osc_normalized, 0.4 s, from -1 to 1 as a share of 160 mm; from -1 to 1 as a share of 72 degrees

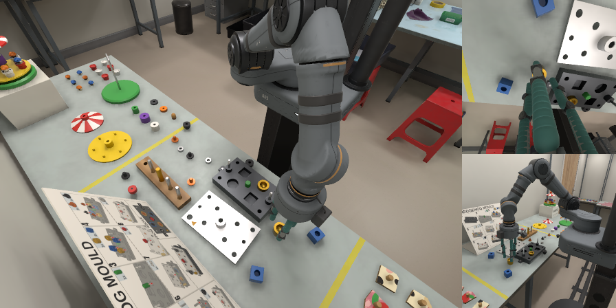R 405 247 51, 0 -1 -100, 81 -58 0, 51. Base. Camera 694 293 657, -48 -41 -78, -67 74 3

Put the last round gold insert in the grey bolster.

[0.000, -0.004, -0.029, 0.001, 0.001, -0.001, 0.21, 0.000, 0.000, 0.000]
